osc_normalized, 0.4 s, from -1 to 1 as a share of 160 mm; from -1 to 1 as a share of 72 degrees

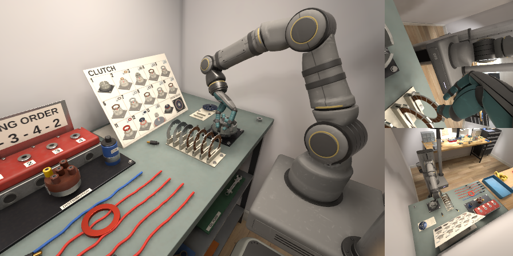R 363 -5 116, 1 50 -87, -100 1 0, 6, tips 13 26 105, 13 52 105, 5 36 63. Base. Camera 121 536 452, 48 -72 -51, -82 -57 3

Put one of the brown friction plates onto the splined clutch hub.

[0.005, 0.057, -0.098, 0.000, 0.000, 0.000, 0.86, 0.000, 0.000, 0.000, 0.000, 0.000, 0.000, 0.000, 0.000, 0.000, 0.000, 0.000, 0.000]
